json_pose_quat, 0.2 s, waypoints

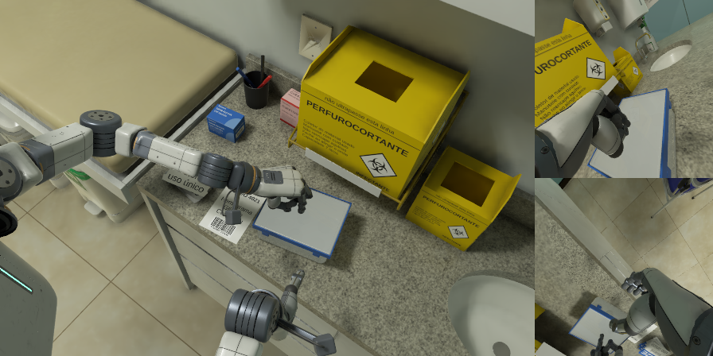R 518 13 156, 50 69 -52, -27 -44 -86, 62, tips 15 8 124, 21 85 125, 4 86 125, -12 87 122, -27 88 109. L 572 218 89, 37 -9 -92, -93 1 -38, 0, tips 21 -44 80, 17 -48 124, 6 -43 74, -10 -40 66, -23 -38 60. Camera 433 -231 926, 8 54 -84, 99 -15 0
{"right": {"position": [0.518, 0.013, 0.156], "rotation": [0.465, -0.834, 0.250, -0.162], "gripper": 0.062, "thumb": [0.015, 0.008, 0.124], "index": [0.021, 0.085, 0.125], "middle": [0.004, 0.086, 0.125], "ring": [-0.012, 0.087, 0.122], "little": [-0.027, 0.088, 0.109]}, "left": {"position": [0.572, 0.218, 0.089], "rotation": [0.105, -0.683, 0.704, -0.166], "gripper": 0.000, "thumb": [0.021, -0.044, 0.080], "index": [0.017, -0.048, 0.124], "middle": [0.006, -0.043, 0.074], "ring": [-0.010, -0.040, 0.066], "little": [-0.023, -0.038, 0.060]}}

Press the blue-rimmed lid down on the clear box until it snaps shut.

{"right": {"position": [0.520, 0.013, 0.155], "rotation": [0.465, -0.834, 0.251, -0.160], "ring": [-0.012, 0.087, 0.121]}, "left": {"position": [0.571, 0.218, 0.068], "rotation": [0.091, -0.686, 0.705, -0.155], "thumb": [0.022, -0.045, 0.081], "index": [0.017, -0.050, 0.125]}}
